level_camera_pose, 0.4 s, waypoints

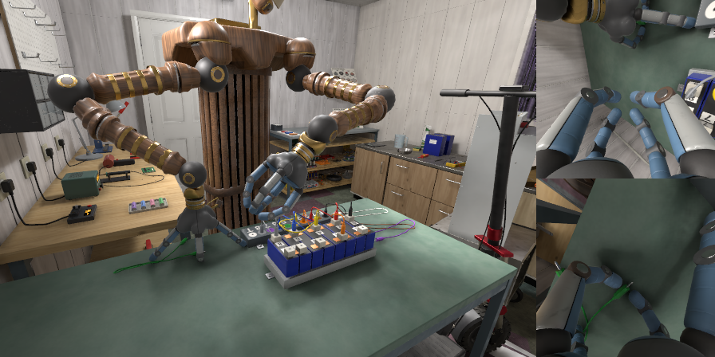R -223 529 740, 0 100 0, 28 0 -96, 24, tips 0 -22 163, 146 0 158, 0 21 163, -146 0 158. L -29 306 636, -64 71 -31, 13 50 86, 30, tips 0 25 179, 25 0 179, 0 -24 179, -25 0 179. Base. Camera 529, 0 33 94, 100 -1 0
R444632435500600500528500404024t500500500i500500500m500500500r500500500 L493577409436571469513550586030t500500500i500500500m500500500r500500500 B500500500

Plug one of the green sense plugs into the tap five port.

R445632435500600500528500404014t500505500m500495500 L493577409436571469514550586030
